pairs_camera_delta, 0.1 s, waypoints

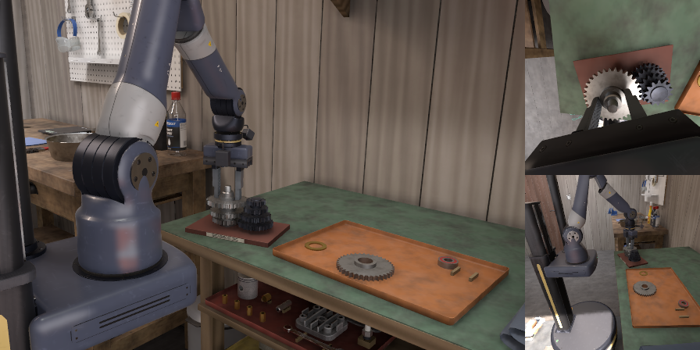R -85 46 1186, -2 97 24, 96 9 -26, 44. Base. Camera 422, 2 -97 -24

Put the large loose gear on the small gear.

position x=+0 y=+5 z=+1 rotation rx=-0.1 ry=-0.5 rz=+0.2 grip=-11 | base forward=+1 left=-1 turn_left=+0.1
